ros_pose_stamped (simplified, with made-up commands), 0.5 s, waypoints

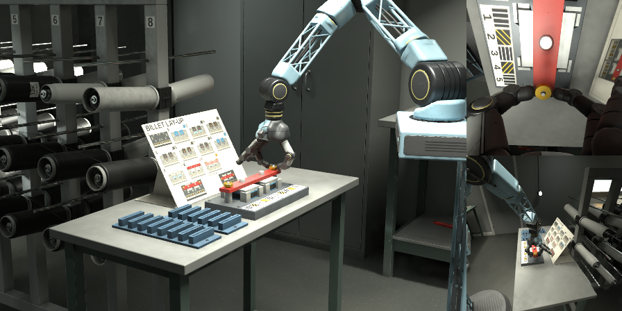R 587 -177 937, 0 0 -100, 92 -39 0, 31, tips 0 -29 158, 30 125 157, 0 25 160, -30 125 157. Base. Camera 256 2115 1509, 20 -95 -22, -98 -20 0
pose: {position: {x: 0.5868, y: -0.1770, z: 0.9373}, orientation: {x: 0.833, y: 0.553, z: -0.001, w: 0.000}}
gripper: {position: 0.0307}
thumb: {thumb_x: 0.0000, thumb_y: -0.0288, thumb_z: 0.1582}
index: {index_x: 0.0303, index_y: 0.1246, index_z: 0.1570}
middle: {middle_x: 0.0000, middle_y: 0.0252, middle_z: 0.1600}
ring: {ring_x: -0.0303, ring_y: 0.1247, ring_z: 0.1570}
base: {forward: 0.0000, left: 0.0000, turn_left: 0.000}

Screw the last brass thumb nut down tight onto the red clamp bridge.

pose: {position: {x: 0.5863, y: -0.1771, z: 0.9390}, orientation: {x: 0.872, y: 0.489, z: -0.001, w: 0.000}}
gripper: {position: 0.0080}
thumb: {thumb_x: 0.0000, thumb_y: -0.0141, thumb_z: 0.1511}
index: {index_x: 0.0303, index_y: 0.1180, index_z: 0.1627}
middle: {middle_x: 0.0000, middle_y: 0.0022, middle_z: 0.1486}
ring: {ring_x: -0.0303, ring_y: 0.1176, ring_z: 0.1629}
base: {forward: 0.0003, left: 0.0000, turn_left: 0.000}
